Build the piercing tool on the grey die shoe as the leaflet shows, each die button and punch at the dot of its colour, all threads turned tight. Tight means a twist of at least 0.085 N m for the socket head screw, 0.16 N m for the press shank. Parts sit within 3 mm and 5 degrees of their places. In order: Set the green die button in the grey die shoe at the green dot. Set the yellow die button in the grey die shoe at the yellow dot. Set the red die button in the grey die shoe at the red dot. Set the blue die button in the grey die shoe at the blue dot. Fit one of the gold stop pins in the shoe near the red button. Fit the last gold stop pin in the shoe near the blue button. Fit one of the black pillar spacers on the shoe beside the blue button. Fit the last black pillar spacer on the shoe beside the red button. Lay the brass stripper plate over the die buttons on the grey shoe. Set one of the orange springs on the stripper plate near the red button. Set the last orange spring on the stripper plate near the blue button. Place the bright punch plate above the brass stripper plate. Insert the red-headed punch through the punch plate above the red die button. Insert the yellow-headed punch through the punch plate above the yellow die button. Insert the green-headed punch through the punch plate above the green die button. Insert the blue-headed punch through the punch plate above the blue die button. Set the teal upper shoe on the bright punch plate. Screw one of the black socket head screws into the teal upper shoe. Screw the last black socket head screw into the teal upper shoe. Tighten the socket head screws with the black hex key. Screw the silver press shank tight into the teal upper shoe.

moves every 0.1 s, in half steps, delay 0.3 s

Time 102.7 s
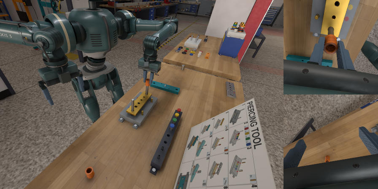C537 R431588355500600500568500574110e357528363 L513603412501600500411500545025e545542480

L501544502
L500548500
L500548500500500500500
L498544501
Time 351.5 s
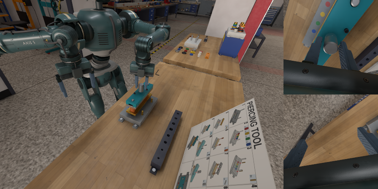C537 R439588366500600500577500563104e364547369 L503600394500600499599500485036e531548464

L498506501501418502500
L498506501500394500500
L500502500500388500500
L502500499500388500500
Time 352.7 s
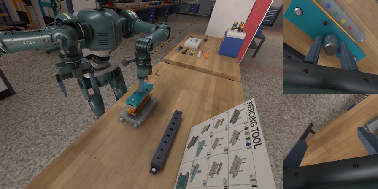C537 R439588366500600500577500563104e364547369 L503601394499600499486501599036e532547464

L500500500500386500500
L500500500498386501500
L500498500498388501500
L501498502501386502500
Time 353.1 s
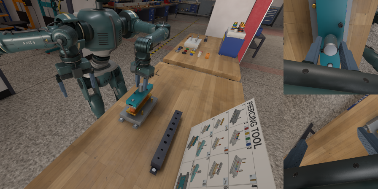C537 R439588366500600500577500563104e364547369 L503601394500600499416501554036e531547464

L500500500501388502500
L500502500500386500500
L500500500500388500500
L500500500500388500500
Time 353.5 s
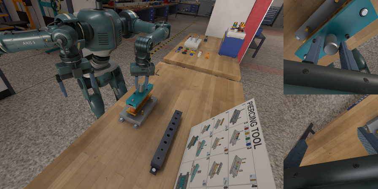C537 R439588366500600500577500563104e364547369 L503600394500600499404500473036e532546465

L500500500500386500500
L500500500500386500500
L500498500500388500500
L500498500500388500500
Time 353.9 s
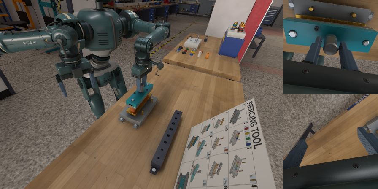C537 R439588366500600500577500563104e364547369 L503601394501600499456500410036e531545464

L498500501499388503500
L498502501499406503500
L500500500500430500480
L502500499502460499500
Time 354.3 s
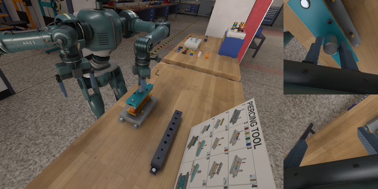C537 R439588366500600500577500563104e364547369 L503600394501600500537500407036e531544464

L500500500
L500500500500498500500
hold
hold
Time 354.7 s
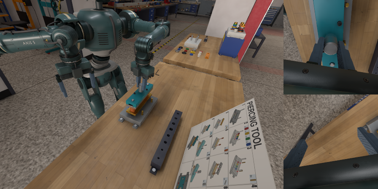C537 R439588366500600500577500563104e364547369 L503600394500600500574500433026e531544464

L500500500500548500500
L500500500500594500500
L500500500500612500500
L500500500500614500500
L500500500500612500500
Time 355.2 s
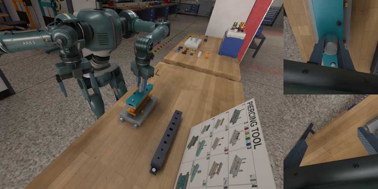C537 R439588366500600500577500563104e364547369 L503600394500600500564500423026e531544464

L500500500500612500500
L500500500500612500500
L500500500500612500500
L500500500502614499500
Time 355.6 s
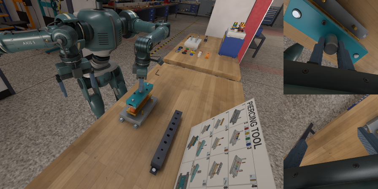C537 R439588366500600500577500563104e364547369 L503600394500600500486500401026e531545464

L500500500502612499500
L500500500502612499500
L500500500502614499500
L500500500502614499500
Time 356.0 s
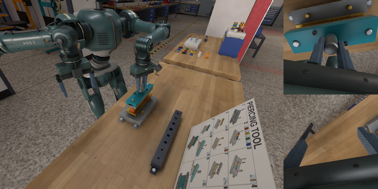C537 R439588366500600500577500563104e364547369 L503601394500600500417500445026e531546464

L500500500502614499500
L499500498502614499500
L499500498502612499500
L499500498502614499500
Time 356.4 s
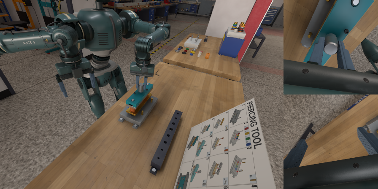C537 R439588366500600500577500563104e364547369 L503601394500600499403500525026e531547464

L499500498502612499500
L498500501500614500500
L498500501500612500500
L498500501500614500500
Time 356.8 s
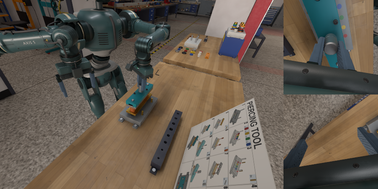C537 R439588366500600500577500563104e364547369 L503601394500600500454500589026e531547464

L498500501500612500500
L498500501500614500500
L498500501500614500500
L498500501500614500500
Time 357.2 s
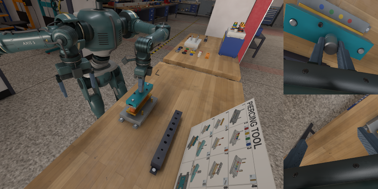C537 R439588366500600500577500563104e364547369 L503601394500600500536500593026e531548464

L498500501500608500500
L498500501500588500500
L498500501500566500500
L500500500500536500500
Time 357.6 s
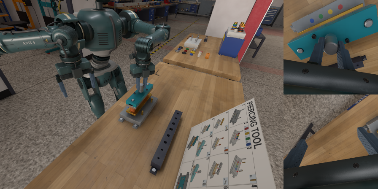C537 R439588366500600500577500563104e364547369 L503601394500600500594500534026e531548464

L500500500500512500500
hold
hold
L500500500500500500510
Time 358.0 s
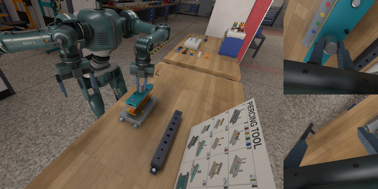C537 R439588366500600500577500563104e364547369 L503601394500600500599500485026e531548464

hold
hold
hold
L500500500500474500500
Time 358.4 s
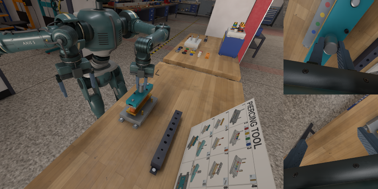C537 R439588366500600500577500563104e364547369 L503601394500600500599500485031e531548464

L500500500500430500500
L500500500500398500500
L500500500500388500500
L500500500500386500500
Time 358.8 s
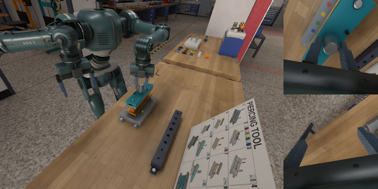C537 R439588366500600500577500563104e364547369 L503601394500600500600500499036e531548464

L500498500500386500500
L500498500500386500500
L500500500499388498500
L500500500499386498500
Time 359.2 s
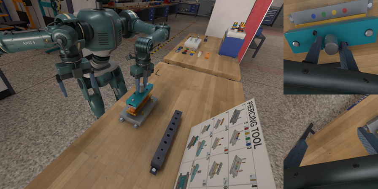C537 R439588366500600500577500563104e364547369 L503601394500600500569500573036e531548464

L500500500500388500500
L500500500500388500500
L500500500500388500500
L500498500500388500500
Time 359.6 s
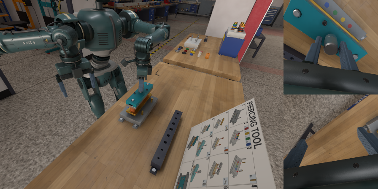C537 R439588366500600500577500563104e364547369 L503601394500600500491500600036e531547464

L500498500500388500500
L500500500500386500500
L500500500500388500500
L500500500500388500500
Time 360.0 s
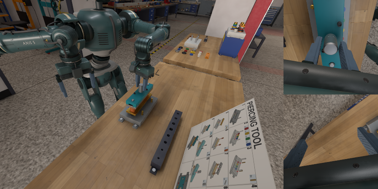C537 R439588366500600500577500563104e364547369 L503600394500600500419500559036e531547464

L500500500500386500500
L500500500500386500500
L500500500499388498500
L501500502500390500500
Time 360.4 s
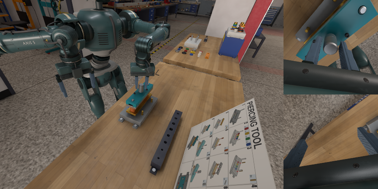C537 R439588366500600500577500563104e364547369 L503600394499600500402499479036e531546464

L501498502500388500500
L500498500500386500500
L499500498500386500500
L500500500500386500500
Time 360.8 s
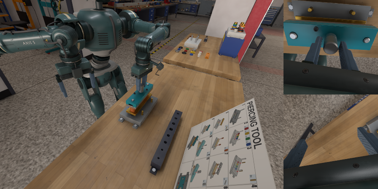C537 R439588366500600500577500563104e364547369 L503600394499600500450499414036e531545464

L500500500500388500500
L500500500500398500500
L500500500500420500500
L500500500500452500480
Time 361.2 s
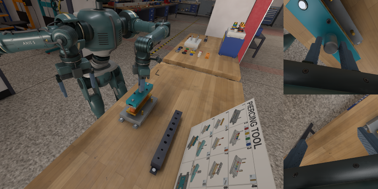C537 R439588366500600500577500563104e364547369 L503600394500600499531499405036e531544464

L500500500501478502500
hold
hold
L498500501500502500500
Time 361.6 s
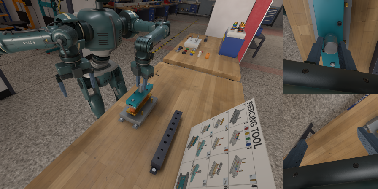C537 R439588366500600500577500563104e364547369 L503600394500600499573499432027e531543464

hold
hold
L500500500500546500500
L500500500502594499500
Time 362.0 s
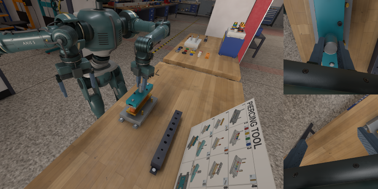C537 R439588366500600500577500563104e364547369 L503600394500600499574500433026e531543464

L500500500502610499500
L500500500500612500500
L500500500502612499500
L500500500501614497500
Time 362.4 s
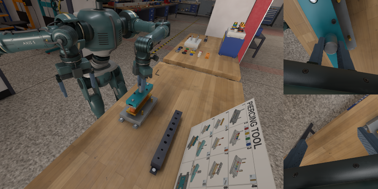C537 R439588366500600500577500563104e364547369 L503600394500600499537500407026e531544464

L500500500499612498500
L500500500500614500500
L500500500499612498500
L500500500499614498500
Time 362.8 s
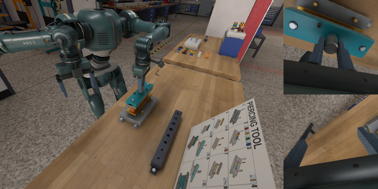C537 R439588366500600500577500563104e364547369 L503600394500600499456500410026e531545464

L500500500499614498500
L500500500499612498500
L499500498499612498500
L499500498499614498500
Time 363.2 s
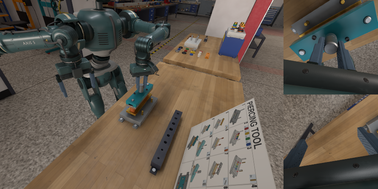C537 R439588366500600500577500563104e364547369 L503600394500600499404500473026e531546464

L499500498499614498500
L499500498499614498500
L499500498499612498500
L499500498499614498500
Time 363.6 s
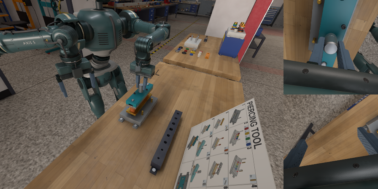C537 R439588366500600500577500563104e364547369 L503600394500600500416500554026e531547464

L499500498498614501500
L499500498498612501500
L499500498497612499500
L497500499498614501500
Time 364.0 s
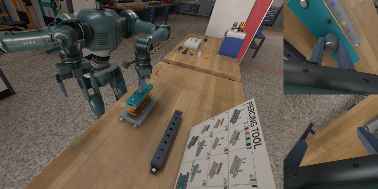C537 R439588366500600500577500563104e364547369 L503601394500600500485500599026e531547464

L498500501498612501500
L498500501498614501500
L498500501500614500500
L498500501500610500500
